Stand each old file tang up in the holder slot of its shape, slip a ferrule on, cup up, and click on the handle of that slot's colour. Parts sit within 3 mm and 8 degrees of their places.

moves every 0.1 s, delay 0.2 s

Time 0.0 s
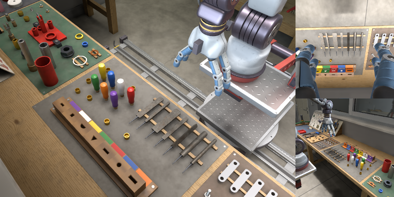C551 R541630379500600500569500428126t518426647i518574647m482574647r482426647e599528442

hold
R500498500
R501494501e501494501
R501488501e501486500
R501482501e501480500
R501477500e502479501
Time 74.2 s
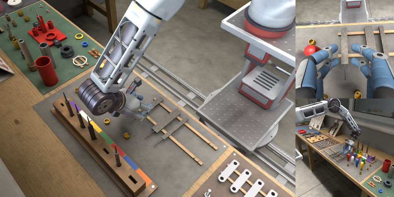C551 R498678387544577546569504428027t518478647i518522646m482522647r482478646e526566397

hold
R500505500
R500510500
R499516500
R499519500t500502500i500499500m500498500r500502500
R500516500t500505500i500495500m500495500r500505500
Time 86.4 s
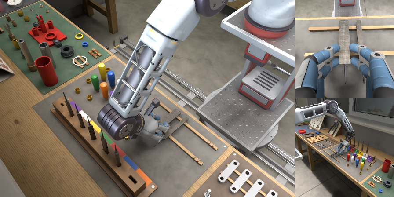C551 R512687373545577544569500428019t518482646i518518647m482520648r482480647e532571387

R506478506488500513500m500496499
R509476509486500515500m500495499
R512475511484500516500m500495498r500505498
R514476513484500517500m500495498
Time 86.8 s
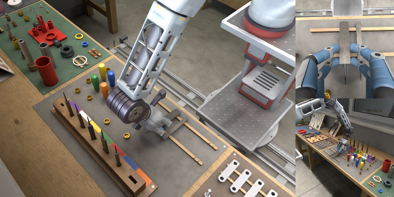C551 R513681374535587534570500428020t518482646i518518647m482520648r482480647e536554391

R516479514485500516500m500495498
R517482515486500516500r500506498
R518485517487500516500m500494498
R519487518487500515500
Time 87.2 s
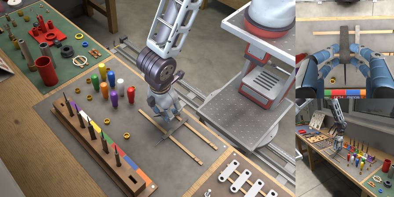C551 R520671380509599509570500428020t518482646i518518647m482520647r482480647e549525403

R520489519487500514500r500507498
R519491519487500513500
R516493515488500512500m500494498
R511493509489500510500r500508498
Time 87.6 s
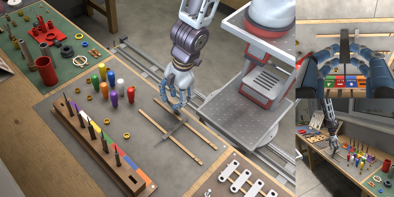C551 R526667386489599492569502428020t518482646i518518647m482519647r482480647e555515409

R503490499492500507500m500493497
R496488489495500505500
R490485477495500505500r500508497
R485483468494500505500m500492497
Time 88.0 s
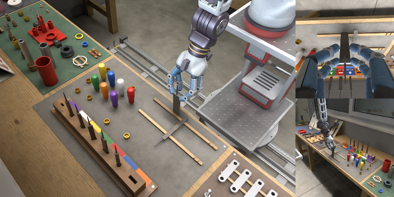C551 R531663390475594477569500428020t518482646i518518647m482520647r482481647e558512413

R481483460493500507500
R477484454492500509500r500508497
R475487449491500510500r500509497
R474489447490500510500m500491497
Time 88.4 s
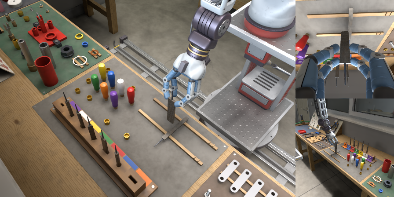C551 R525656377467589469569500428020t518482646i518518647m482520647r482481647e563510412

R474492447490499510500
R473494448490499510500
R473497450491500509500
R474499454492500508500m500490497r500510497
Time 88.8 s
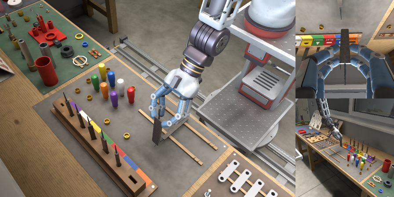C551 R512651351454577456570500428020t518482646i518518647m482520646r482481647e562516401

R477500462493500507500
R481501470495500506500
R487501479497500504500
R491501487498500502500m500489498
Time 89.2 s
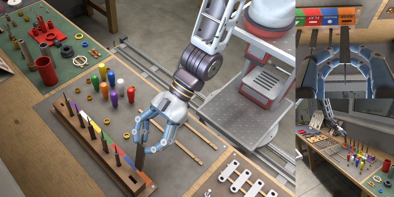C551 R502650333447568449569500428020t518482646i518518647m482520646r482481647e560522395

R495500494
Rm500489497r500511497
R500499500
Rm500489496
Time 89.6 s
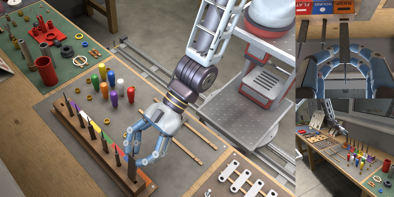C551 R497650327445564447569500428020t518482646i518518647m482519647r482481647e558526392

Rr500511496
Rm500488496
R500500500r500512496
hold
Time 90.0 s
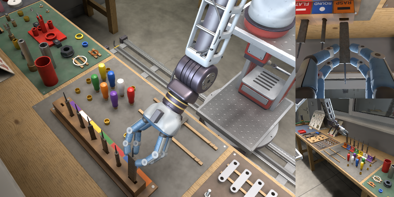C551 R497650327445564447569500428020t518482646i518518647m482519647r482481647e558526392

Rm500488495
hold
hold
Rr500513495
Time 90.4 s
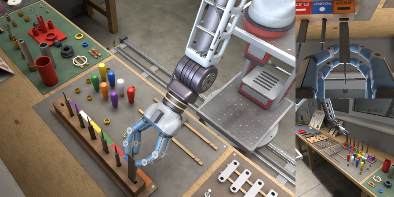C551 R497650326445564447569500428020t518482646i518518647m482519647r482481647e558526392

hold
hold
hold
Rm500487495
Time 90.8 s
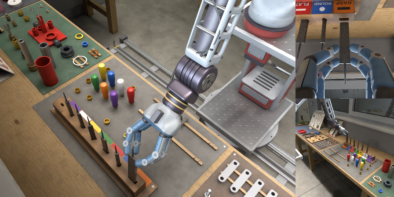C551 R497650326445564447569500428020t518482646i518518647m482519647r482481647e558526392

Rr500513495
hold
hold
Rm500486495
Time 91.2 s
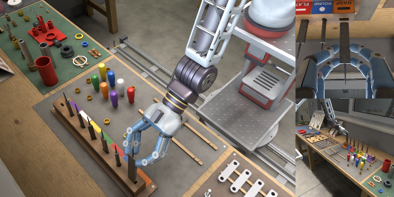C551 R497650326445564447569500428020t518482646i518518647m482519647r482481647e558526392

hold
hold
hold
Rr500514495
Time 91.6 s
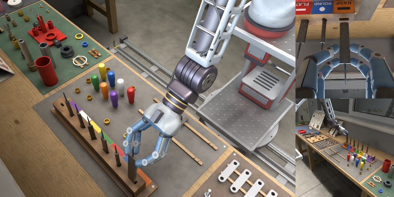C551 R497650326445564447569500428020t518482646i518518647m482519647r482481647e558526392

hold
Rm500485495
hold
hold
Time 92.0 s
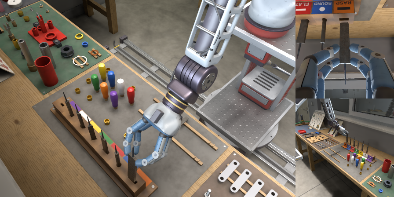C551 R497650326445564447569500428020t518482646i518518647m482519647r482481647e558526392

hold
hold
hold
R500500501
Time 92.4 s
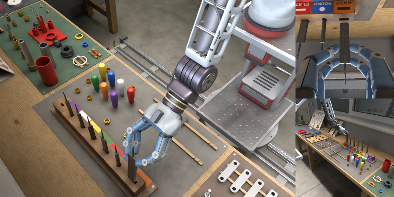C551 R497650326445564447569500428020t518482646i518518647m482519647r482481647e558526392

R501501501m500484494
R502503501r500515495
R502504501
R501506502
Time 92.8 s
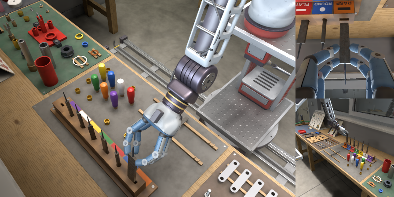C551 R497650327445564447569500428020t518482646i518518647m482519647r482481647e558526392

R501507502
R501507501
R501505500
R500503500m500483494
